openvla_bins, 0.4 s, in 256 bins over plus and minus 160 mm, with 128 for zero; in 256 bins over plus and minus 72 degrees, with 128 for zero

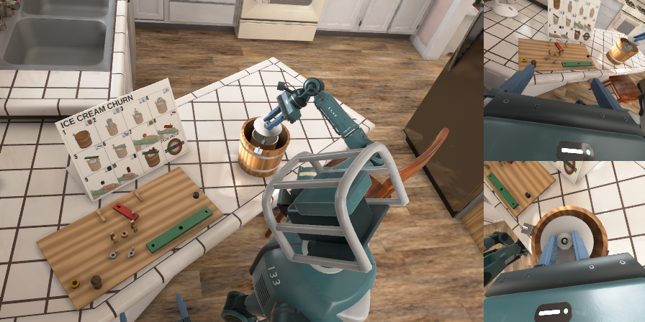R 98 -139 1390, -71 55 45, -19 -76 62, 29. L -194 323 822, -33 -37 87, 94 -23 26, 110. Base. Camera 1150, 15 -65 -75

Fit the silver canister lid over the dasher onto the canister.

124 143 145 128 128 128 0 128 128 128 128 128 128 255 128 128 128
